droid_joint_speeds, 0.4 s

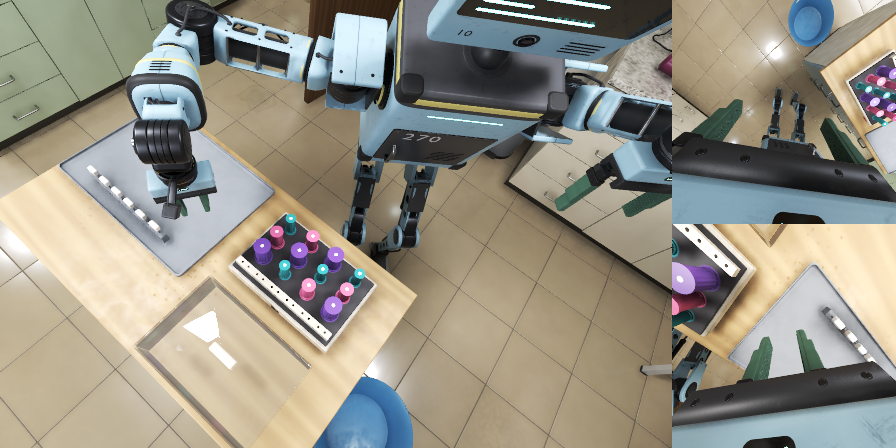R joints 83 101 -56 109 97 -93 -10, 331 -562 1030, 0 0 -100, 33 -95 0, 35. L joints 144 28 -77 91 -59 115 -107, 412 129 1285, 0 0 -100, 0 -100 0, 110. Torso joints 445. Base. Camera 695 -343 1692, -46 11 -88, -1 99 13

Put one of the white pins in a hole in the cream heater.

[-0.06, -0.04, -0.02, -0.47, -0.05, 0.02, -1.18, 0.68, 0.00, 0.00, 0.00, 0.00, 0.00, 0.00, 0.00, 0.00, 0.000, 0.000, 0.000, 0.000]
